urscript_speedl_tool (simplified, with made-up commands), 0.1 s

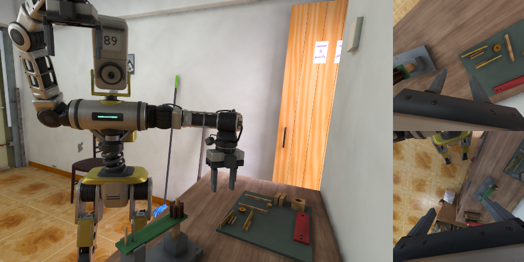R -337 -100 602, 0 100 0, 99 0 16, 110. L 98 284 636, 0 100 0, 94 0 34, 52. Base. Camera 1311, 1 17 99, 100 -5 0

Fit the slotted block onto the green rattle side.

right: speedl(in_tool([0.000, 0.000, 0.000, 0.00, 0.00, 0.00]), a=5)
right: rq_move(0)
left: speedl(in_tool([0.032, 0.209, 0.053, 0.00, 0.01, -1.24]), a=5)
left: rq_move(134)
set_base([0.000, 0.000, 0.00])
